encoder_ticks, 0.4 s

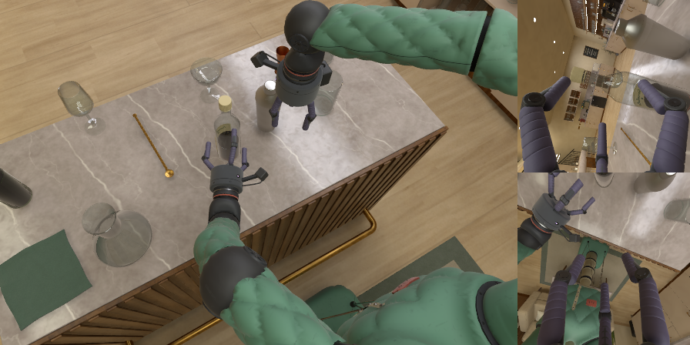R joints -26 45 8 66 -19 71 159, 599 49 402, 0 0 -100, 82 -57 0, 63. L joints 21 45 46 65 125 65 -43, 708 153 218, 87 -50 0, -35 -61 -71, 102. Torso joints 468. Camera 264 341 1047, 35 -23 -91, -48 -87 4
1753,2563,2138,2794,1830,2860,3854,63,2282,2560,2572,2788,3472,2790,1555,102,468

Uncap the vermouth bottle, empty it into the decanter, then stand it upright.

1754,2563,2137,2793,1831,2861,3853,63,2264,2602,2550,2747,3482,2772,1569,102,468
